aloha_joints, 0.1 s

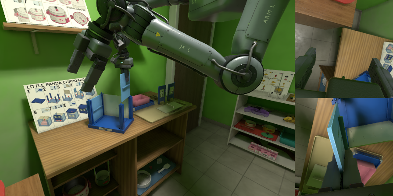R joints 83 48 -115 112 -73 -15 -88, 364 -289 312, -8 -15 -99, 88 -47 0, 8. L joints 8 2 -21 114 20 -91 37, 524 127 409, 49 -11 -86, 47 -80 37, 94. Torso joints 753. Base. Camera 424 587 500, -20 -92 -33, -98 21 2
[0.131, 0.042, -0.362, 1.996, 0.350, -1.581, 0.639, 1.00, 1.456, 0.834, -2.013, 1.948, -1.276, -0.258, -1.544, 0.08, 0.753, 0.000, 0.000, 0.000]

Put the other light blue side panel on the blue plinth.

[0.132, 0.042, -0.363, 1.996, 0.350, -1.581, 0.640, 1.00, 1.451, 0.828, -2.022, 1.937, -1.263, -0.262, -1.548, 0.00, 0.753, 0.000, 0.000, 0.000]
